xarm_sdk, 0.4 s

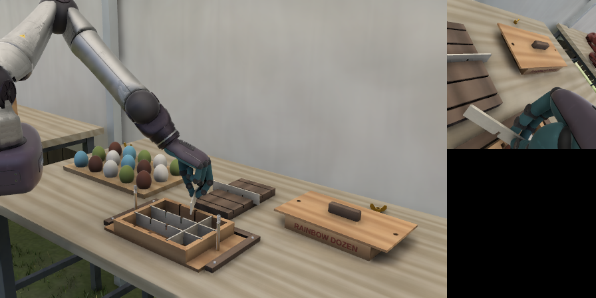R 492 -16 87, 2 -4 -100, 90 -44 4, 0, tips 15 41 124, 23 55 125, 7 55 125, -10 41 57, -22 41 52. Base. Camera 153 -1003 515, 37 88 -29, 93 -37 3
arm.set_servo_cartesian([491.5, -16.2, 86.6, 177.8, 1.5, 63.8])
arm.set_gripper_position(0)
arm.move_thumb(14.7, 41.4, 124.5)
arm.move_index(23.2, 54.6, 125.4)
arm.move_middle(6.6, 54.7, 124.8)
arm.move_ring(-10.2, 41.5, 56.6)
arm.move_little(-21.7, 41.5, 51.6)
base.move(0.0, 0.0, 0.0)

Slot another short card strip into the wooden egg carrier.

arm.set_servo_cartesian([429.0, -58.1, 80.5, 176.5, 2.9, 32.7])
arm.move_thumb(15.8, 55.5, 119.5)
arm.move_index(21.8, 47.4, 122.7)
arm.move_middle(6.0, 48.5, 121.9)
arm.move_ring(-10.2, 43.5, 55.6)
arm.move_little(-21.3, 41.6, 51.4)
